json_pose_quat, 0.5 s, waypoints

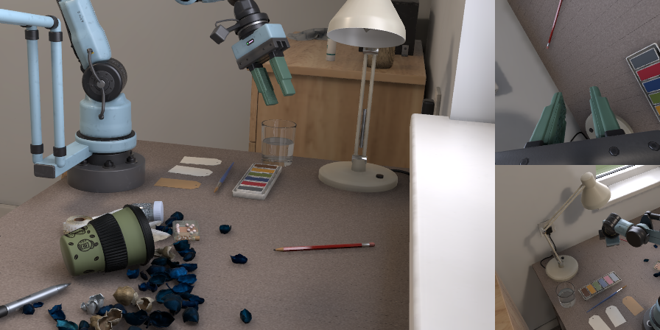R 348 1 211, 47 -29 -83, -77 33 -55, 34. Camera 560 -1279 469, -19 94 -29, 98 22 4
{"arm": {"position": [0.348, 0.001, 0.211], "rotation": [0.123, -0.517, 0.806, -0.260], "gripper": 0.034}}

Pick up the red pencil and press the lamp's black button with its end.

{"arm": {"position": [0.376, -0.047, 0.181], "rotation": [0.292, -0.109, 0.942, -0.128]}}
